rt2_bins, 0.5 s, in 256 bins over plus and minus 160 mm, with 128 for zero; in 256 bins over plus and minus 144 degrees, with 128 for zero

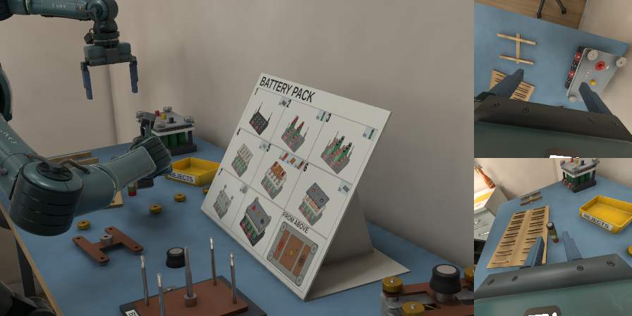R 375 -130 70, 14 91 -40, 98 -17 -3, 36. L 457 240 174, 0 -1 -100, 100 -2 0, 110. Base. Camera -33 -1374 485, 44 85 -29, 88 -48 -5

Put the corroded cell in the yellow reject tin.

0 128 128 128 128 128 128 171 87 135 147 128 128 128 0 128 128 128
